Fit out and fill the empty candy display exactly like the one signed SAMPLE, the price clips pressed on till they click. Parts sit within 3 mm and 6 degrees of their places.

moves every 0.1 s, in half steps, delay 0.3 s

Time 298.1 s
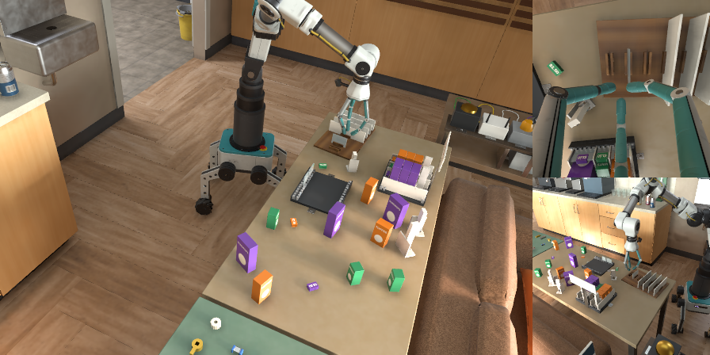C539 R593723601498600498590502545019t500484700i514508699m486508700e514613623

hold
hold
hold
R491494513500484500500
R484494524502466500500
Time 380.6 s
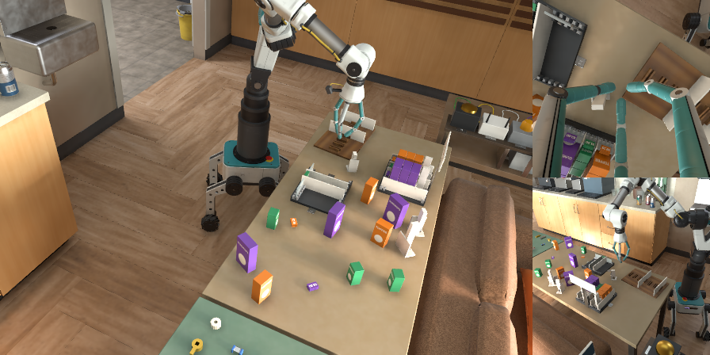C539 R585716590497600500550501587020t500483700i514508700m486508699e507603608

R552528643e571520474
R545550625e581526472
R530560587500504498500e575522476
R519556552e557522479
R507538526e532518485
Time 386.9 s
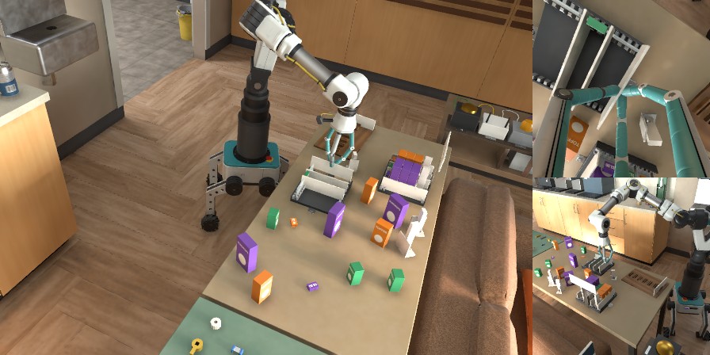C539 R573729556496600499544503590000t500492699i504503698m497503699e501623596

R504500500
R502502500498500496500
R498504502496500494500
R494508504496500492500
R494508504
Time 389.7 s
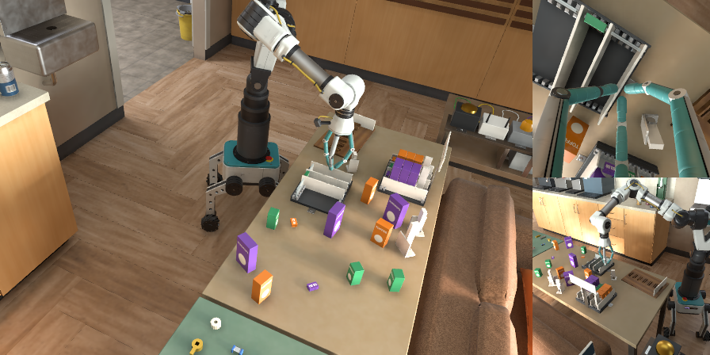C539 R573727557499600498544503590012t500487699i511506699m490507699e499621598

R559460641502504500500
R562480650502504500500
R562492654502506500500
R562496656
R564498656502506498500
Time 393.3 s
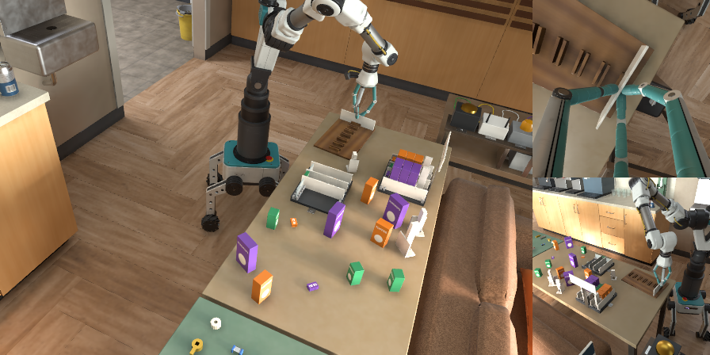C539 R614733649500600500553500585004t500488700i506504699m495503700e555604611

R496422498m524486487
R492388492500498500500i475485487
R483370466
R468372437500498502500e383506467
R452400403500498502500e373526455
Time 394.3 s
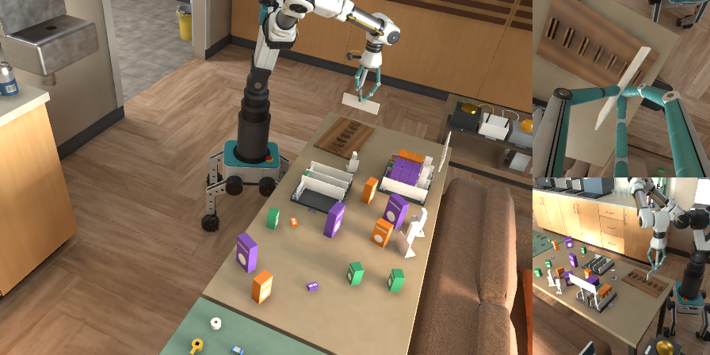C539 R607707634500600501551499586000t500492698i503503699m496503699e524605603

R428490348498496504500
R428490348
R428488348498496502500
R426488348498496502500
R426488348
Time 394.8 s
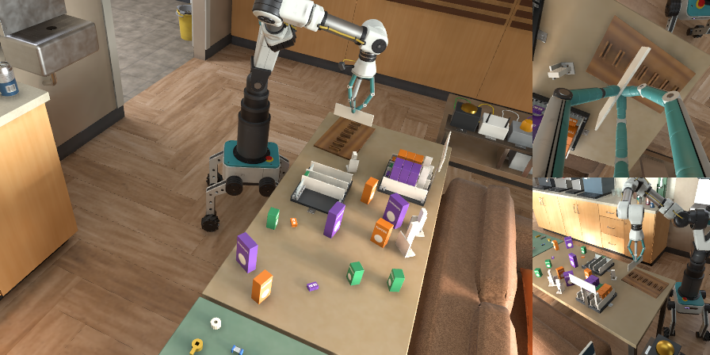C539 R594704604499600501549499587000t500492698i503503699m496503699e505612601

R428488348498496502500
R428490348
R428490348498496502500e492534482
R428488348
R428488348498496502500
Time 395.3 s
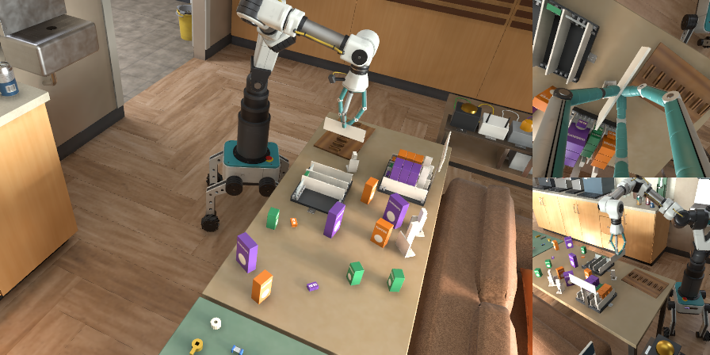C539 R580702574498600502547499588000t500492698i503503699m496503699e496615602

R428488346
R428492348500496502500
R430506350
R433526360498496502500
R445564387
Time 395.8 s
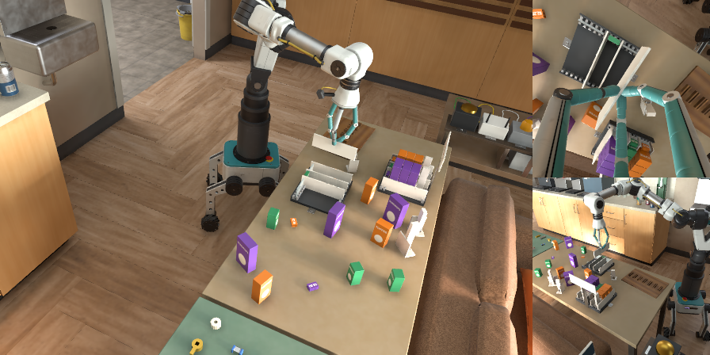C539 R567701544498600502545499589000t500492698i503503699m496503699e497621598

R458592417
R475594451
R487578476
R494546494
R496522502498498500500
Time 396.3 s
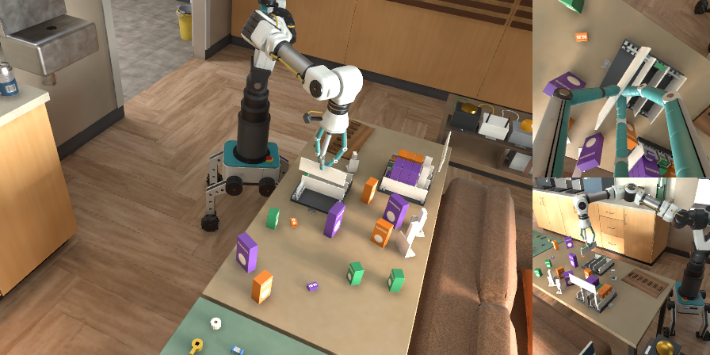C539 R556711520497600502544499590000t500492698i503503699m496503699e504632591

R498506504
hold
hold
R498504504502498500500
R496512506504496502500
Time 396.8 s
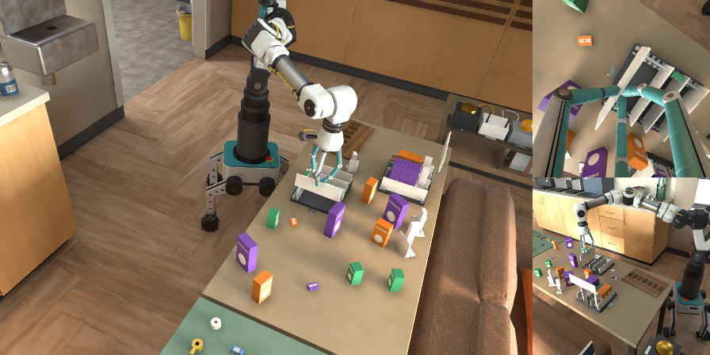C539 R555719518497600501543500590000t500492698i503503699m496503699e504634590

R496522506504494502500
R498530504e512534486
R500532506502498500500
R502532508
R502528512
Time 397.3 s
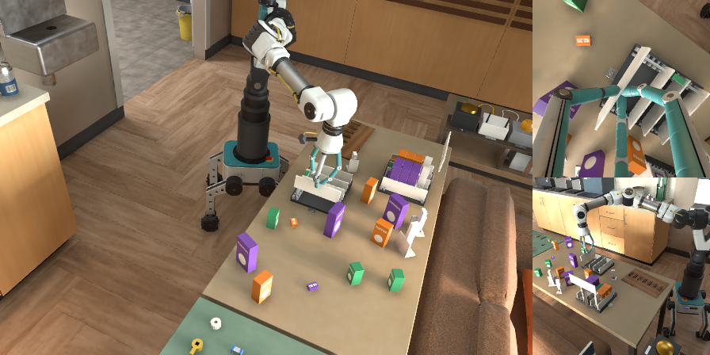C539 R555721518496600503541499591000t500492698i503503699m496503699e504635590

R504524514
R502518512
R500514508
R500512504
R500508502
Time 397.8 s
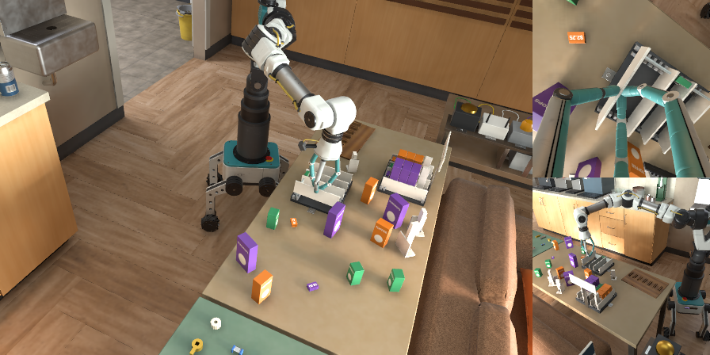C539 R555728520496600504540498591000t500492698i503503699m496503699e504638589

R502504500
R504500500
R502502502498500496500
R498504504496500494500
R494508504496500492500
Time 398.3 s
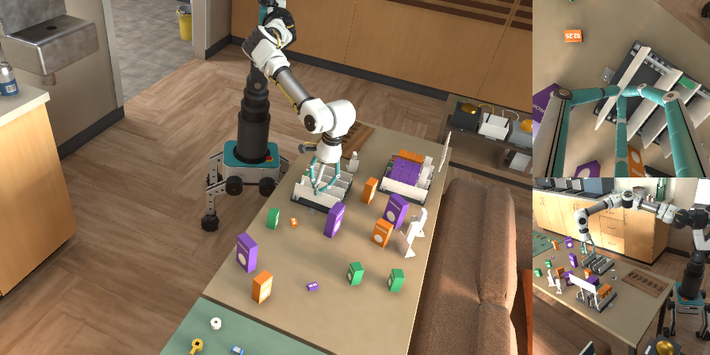C539 R556730520496600504540498591000t500492698i503503699m496503699e505639589

R494508504
R494508504
R496508504
hold
R498502504
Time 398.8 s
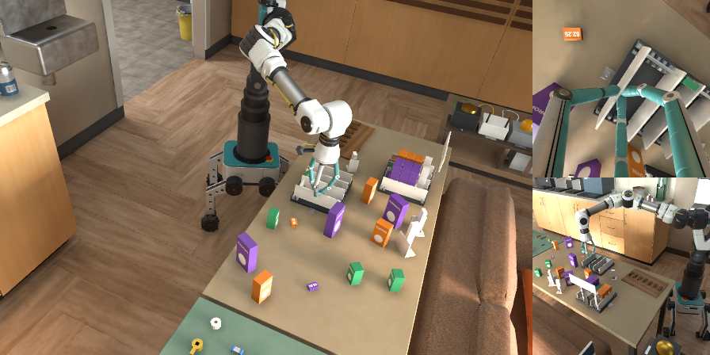C539 R556732520499600502540498591000t500492698i503503699m496503699e502639589

hold
hold
Rt500519493
hold
Rt500514495i481488491m518489491
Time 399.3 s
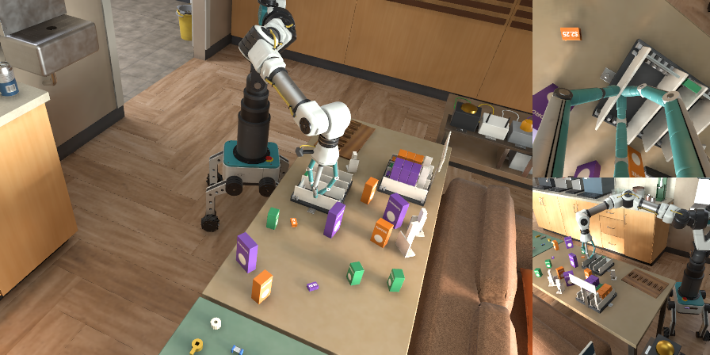C539 R556733520499600502540498591000t500492698i503503699m496503699e502639589

Rt500505498i494496497m506496497
Rt500499500i501500500m499500500
Rt500499500i501501500m499501500
Rt500499500i501501500m499501500
Rt500498500i502501500m498501500
R498496502
hold
R498492502t500499500i504502500m497501500
R502480504i505501500
R508462508500496500500t500498501i505502500m496502500
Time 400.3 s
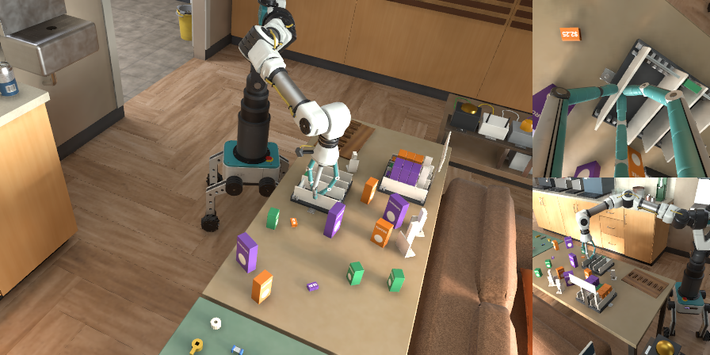C539 R556733520499600502540498591007t500488699i507506699m492505699e502639589

R533436525500482500500t500492501i508504500m492504500
R561420542500464500500t500487500i512506500m488507500
R594422562500444500500t500485500i513507500m487508500
R620434577500430498500
R636450585500420498500e552514485
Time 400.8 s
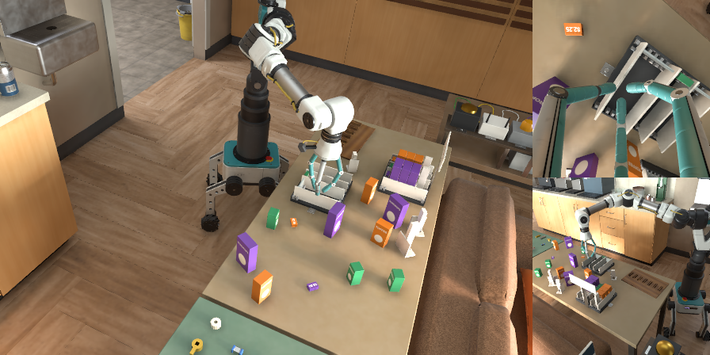C539 R560726522499600502534498594028t500479699i517510699m483510699e502636590

R642460590500416498500e560526482
R644464592500414498500
R644466592500416498500
R642466590500420498500
R634470585500430498500
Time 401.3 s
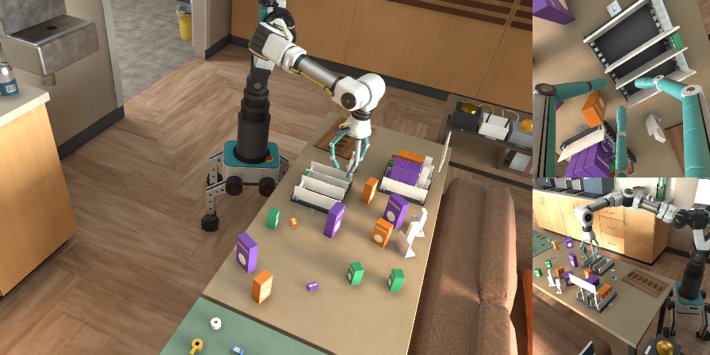C539 R585716538499600501484498599048t500470699i526515699m474516699e511636588

R606474569500446498500
R577480552500462498500e562556488
R543486531
hold
hold
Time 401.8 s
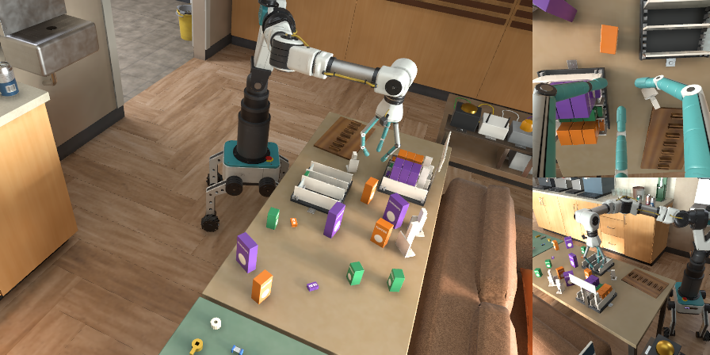C539 R609711552498600501443499582048t500470699i526515699m474516699e526644585

hold
R498496504
hold
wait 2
B499497500
B497491499
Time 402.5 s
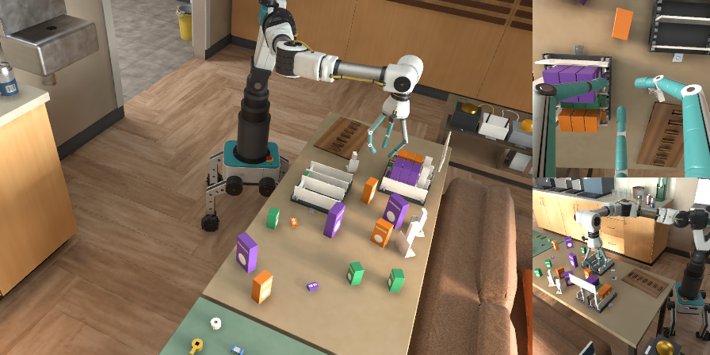C539 R612710554499600501439499579048t500470699i526515699m474516699e529647584

B495484498
B493477497
B491471497
B489465496
B488460495
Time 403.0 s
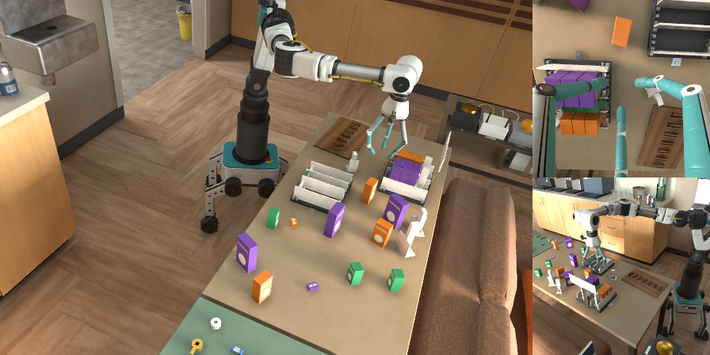C539 R610709549499600501440499580048t500470699i526515699m474516699e526647579

B486455494
B484451494
B483446494
B482443493
B481440493
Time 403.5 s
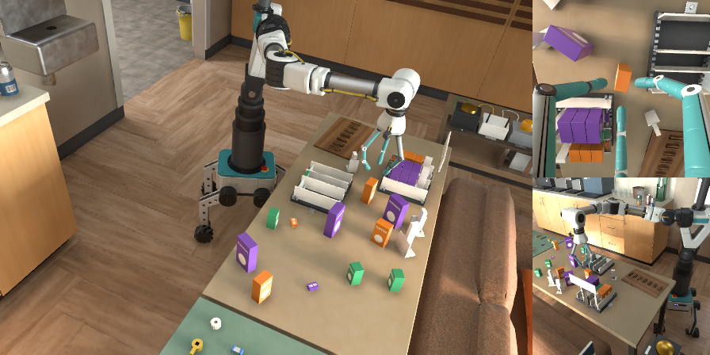C539 R602710527499600501441499581048t500470699i526515699m474516699e520648562

B480437493
B479435492
B479435492
B479435492
B479435492
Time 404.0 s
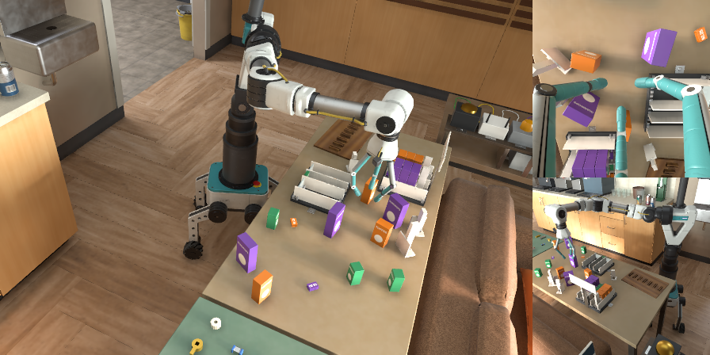C539 R586710491499600501443499582048t500470699i526515699m474516699e504647525

B479435492
B480437493
B481439493
B482443493
B483446493
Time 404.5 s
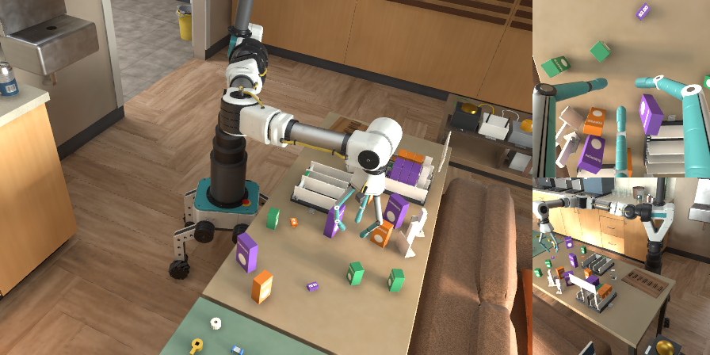C539 R569710455499600501445499584048t500470699i526515699m474516699e487647491

B485451494
B486455495
B487460495
B489466496
B491472496
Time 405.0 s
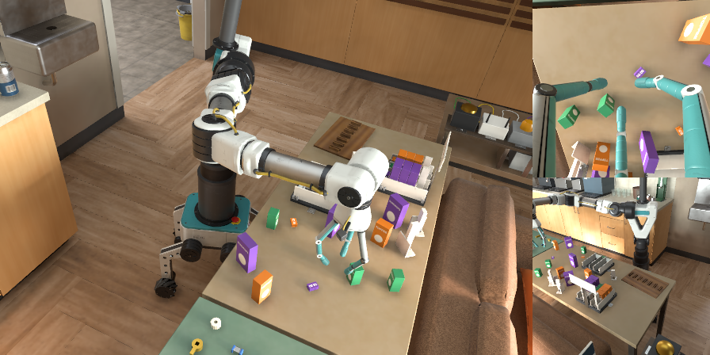C539 R555710426499600501447499585048t500470699i526515699m474516699e474647465

B493478497
B495484498
B498491499
hold
hold
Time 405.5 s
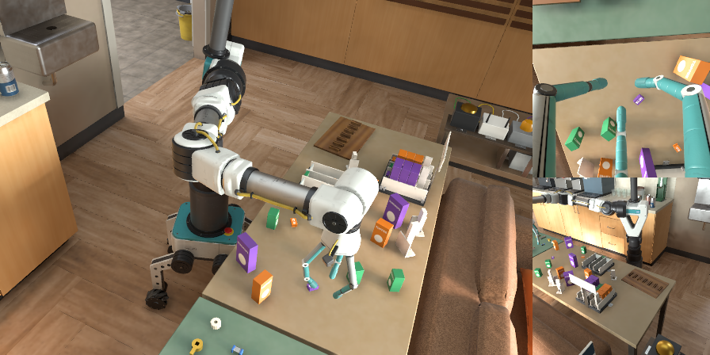C539 R547710412499600501448499586048t500470699i526515699m474516699e467647453

hold
hold
hold
R509502507500494500500
R523502516500488500500e528512496
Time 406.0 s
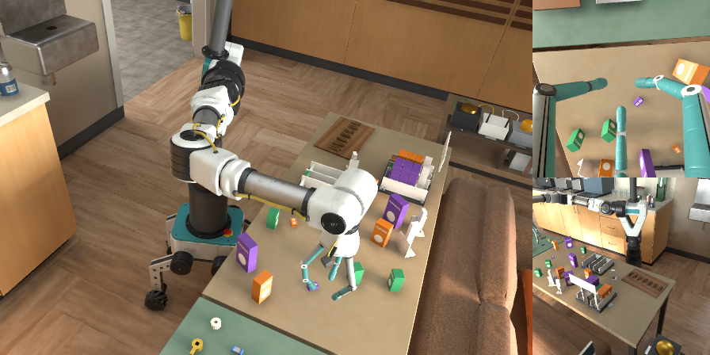C539 R546709411499600501449499586048t500470699i526515699m474516699e466647450

R542504526500480500500e538498499
R557506533500472500500e548484502
R566508538500468498500e555460507
R580508545500458498500e572438516
R601510555500446498500e589424526
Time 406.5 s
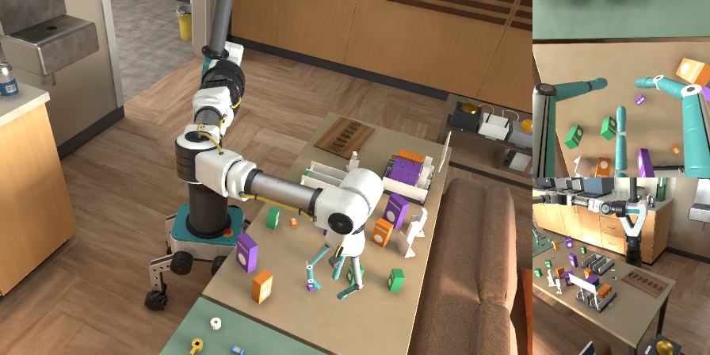C539 R552711413499600501442499581048t500470699i526515699m474516699e471646450

R622514566500432498500
R637518576500422498500
R642522580500416498500
R644522580502416496500
R639528576502420496500
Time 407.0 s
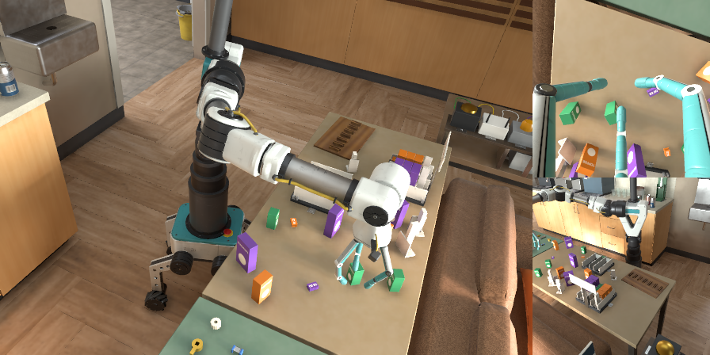C539 R571713423499600500416499555048t500470699i526515699m474516699e488633455

R631540573502428496500
R610550561500440498500
R574552544500458498500
R542542526500476498500
hold
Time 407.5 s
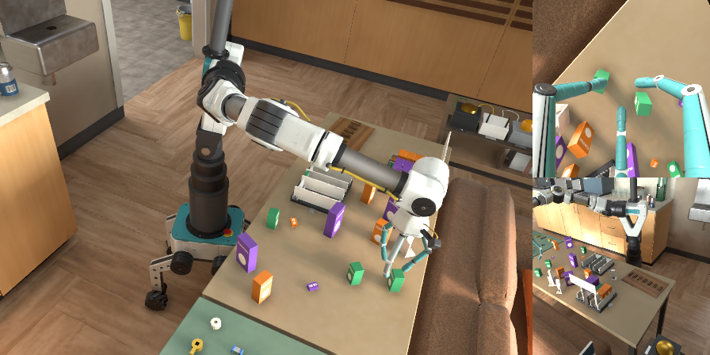C539 R598719437499600500400499507048t500470699i526515699m474516699e513632463

R505510506
hold
hold
hold
hold
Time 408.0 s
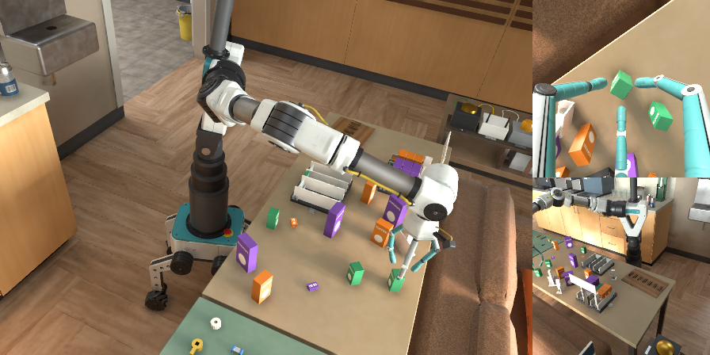C539 R604725440500600500400500496048t500470699i526515699m474516699e518634465

hold
R496496504
R494496505
R494494505
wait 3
R499510506498506498500
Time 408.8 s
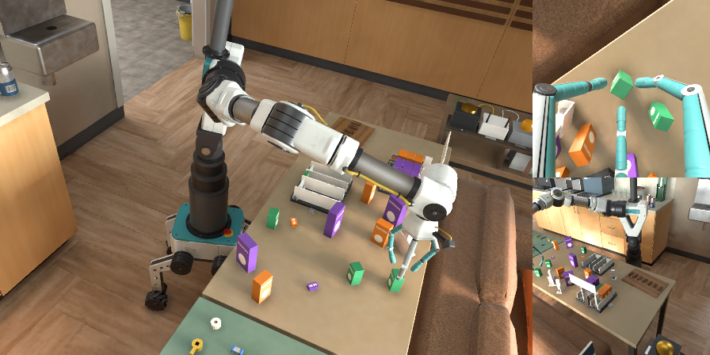C539 R603725440500600500400500496048t500470699i526515699m474516699e518634465

R499524508498512498500
R499534508
R499534506
R498524504500504500500
hold
hold
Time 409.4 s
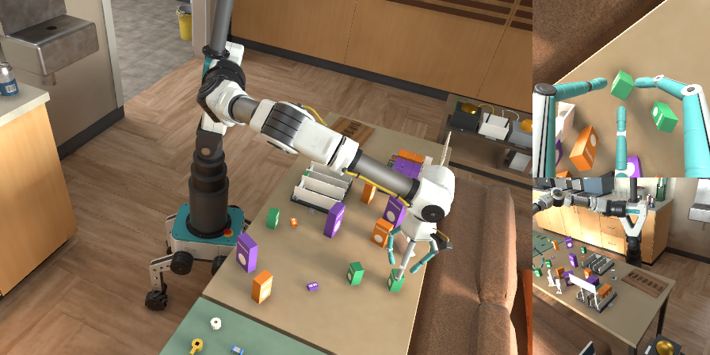C539 R604729441500600499400500501048t500470699i526515699m474516699e518635464

hold
R496496502
hold
Rt500502500i498499500m501499500
Rt500508500i493496500m506496500
Rt500512500i490494500m509494500
Rt500512500i490494500m510494500
Rt500500499i498499500m501500500
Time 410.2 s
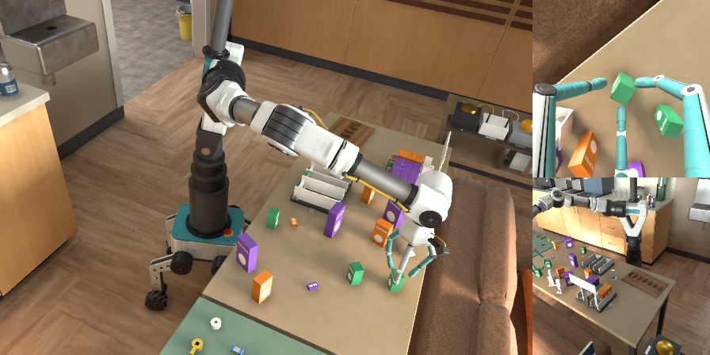C539 R604731441500600500400500502046t500471699i525514699m475515699e518636464

Rt500501498i493497497m507497497
Rt500506497i486493495m513493495
Rt500510497i483492494m517491494
R498494504i483493494
R498480504
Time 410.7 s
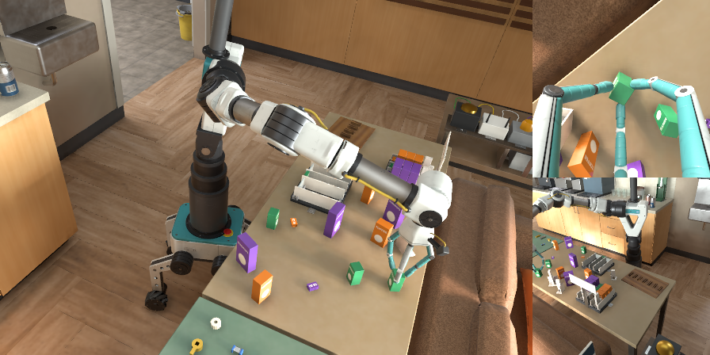C539 R604731441500600500400500502031t500481698i520509699m479510699e518636464

R497460506500502500500m517493495
R491424515502504498500
R483394532502508498500
R465386563504510498500e451454494
R452394595506512499500e435454492
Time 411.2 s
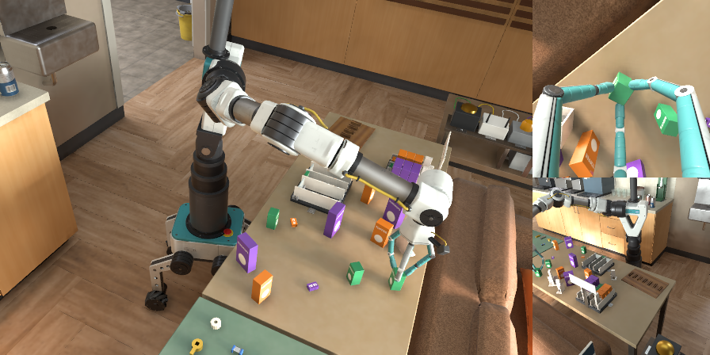C539 R604728441500600500400500502028t500482698i519509699m479510699e517634465

R438420622506514499500
R432442638508516499500
R427460647508516499500
R425468651508516499500m518494495
R425470653508516499500
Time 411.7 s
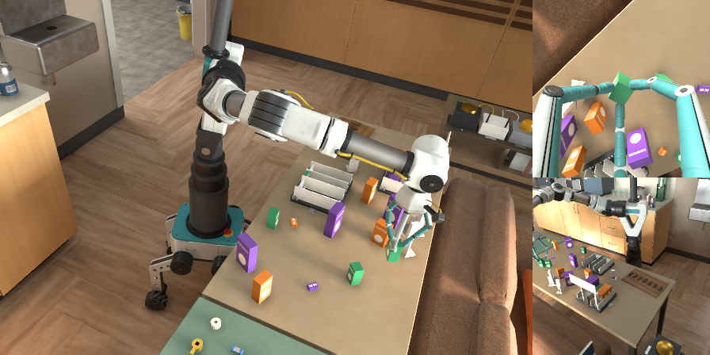C539 R597710455502600502400502510028t500482698i519509699m479510699e504624463

R425472653510518499500
R425472653510518499500e455492494
R425472651510518501500e462492497
R425470653510516501500
R425472653510516501500
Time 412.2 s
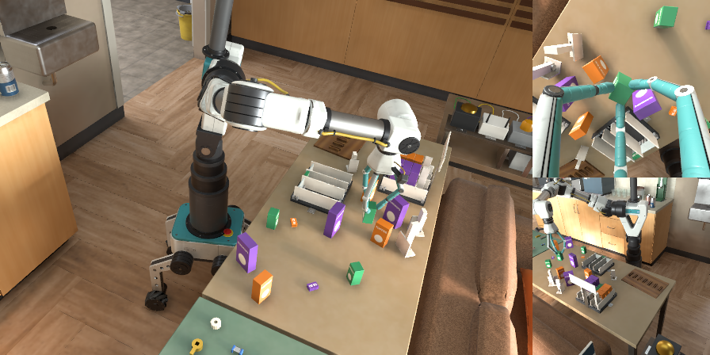C539 R583704484504600507402503521028t500482698i519509699m480510699e492619462

R425470653510516501500
R425474651508516501500
R425488649508516499500
R428510643508516499500
R440550620508514501500i483495495
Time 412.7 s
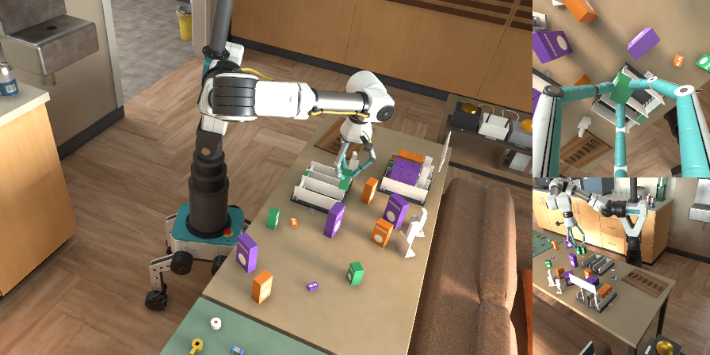C539 R569699514506599512405501532028t500482698i519509699m480510699e487614464

R454584588508512501500
R473592555e538512495
R484576527506506499500
R491546513
hold
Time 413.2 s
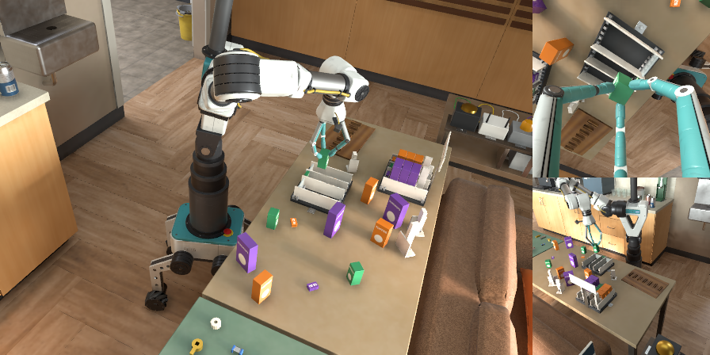C539 R558706537507599515409500541028t500483697i519509699m480510699e491608469

hold
hold
hold
Rm518494494
hold
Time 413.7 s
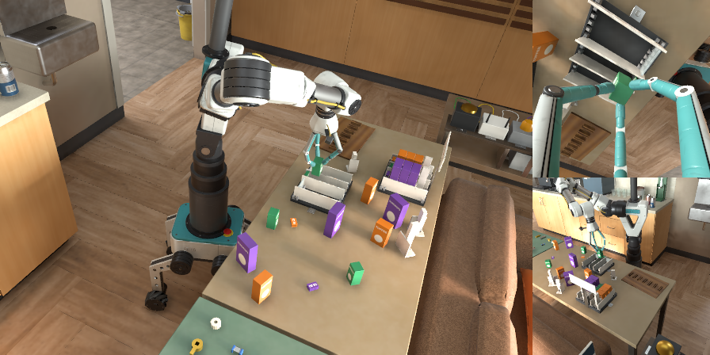C539 R557714540507598517410499543028t500483697i519509699m480510699e493610468

hold
R500498502
R502500502
hold
hold
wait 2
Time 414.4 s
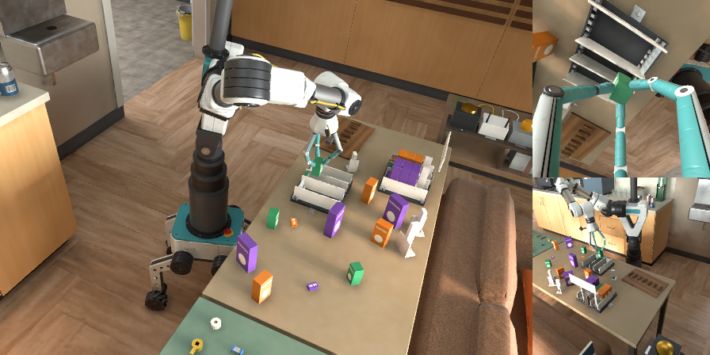C539 R557714540507598517410499543028t500483697i519509699m480510699e493610468

R492504505
R487510507498500502500
R485514507
R487514507
R490510501
R492506497t500507498i482495494m519495494
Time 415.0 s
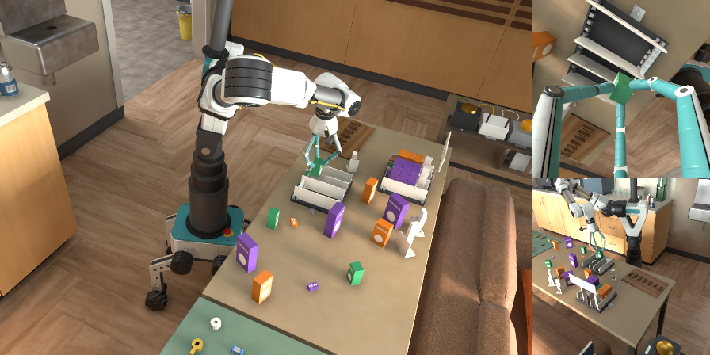C539 R556716540507598517410499543028t500483697i519509699m480510699e494610469

hold
R496500498
R498502504498500500500
R501506508494500503500
R505512514484500505500
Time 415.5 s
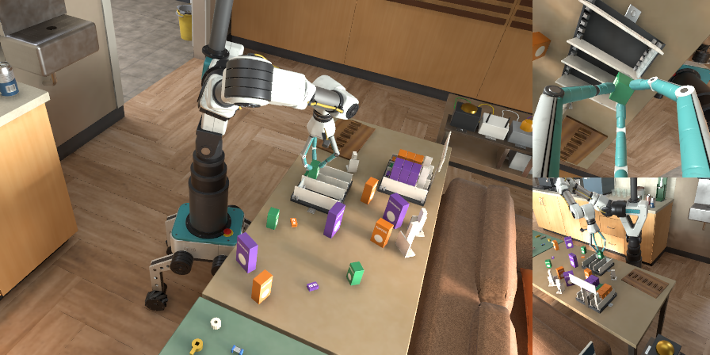C539 R554717540506598517410498543028t500483697i519510699m480511699e494610468

R508518519479500510500e575462558
R508526523475500512500i481495494m518493494e592472560
R506532526477500512500e593494548
R504536518483500508500e576518523
R501538512e556534501
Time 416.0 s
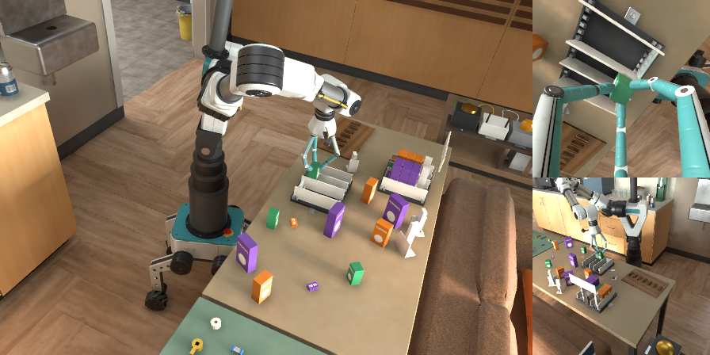C539 R555720541502600507410499543028t500483697i519510699m480511699e504604476

R499534506m519494494e537542485
R496528504t500506498e524540480
R496518504e514536479
R496510502t500504499i486496496m514495496e508530481
Rt500501500i495499499m505498499e503522486
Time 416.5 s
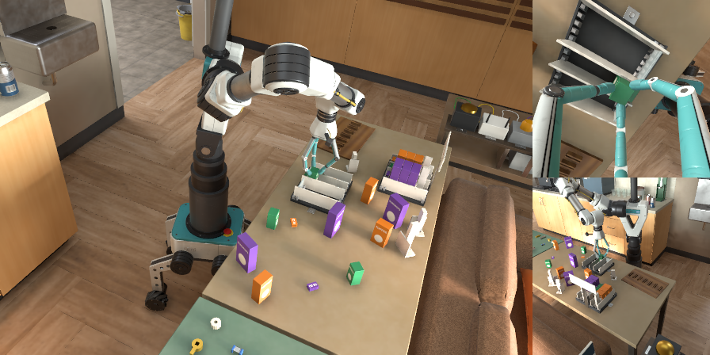C539 R556727543499600500410499543028t500483697i519510699m480511699e515608479

Rt500499500i501500500m499500500
Rt500499500i501501500m499501500
Rt500498500i501501500m499501500
Rt500497500i501501500m499501500
Rt500494501i504503500m497502500
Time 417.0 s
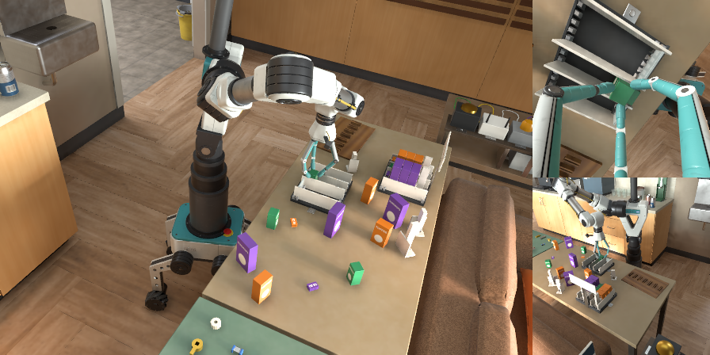C539 R555729543499600500410499543032t500482697i521511699m478512699e517611477

Rt500493501i503503500m497502500
Rt500494501
Rt500496501
hold
hold
R498480500
